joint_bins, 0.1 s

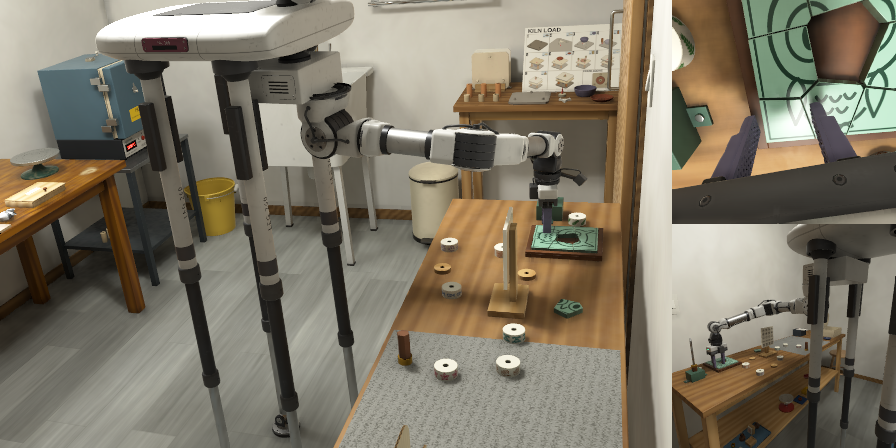R joints 4 88 -105 87 -91 76 66, 679 343 38, 0 -1 -100, 29 -96 1, 50. Torso joints 657. Base. Camera 1110 -1451 877, -47 78 -40, 87 48 -10

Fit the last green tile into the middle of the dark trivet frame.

130 130 130 130 130 129 125 175 128 128 128 128
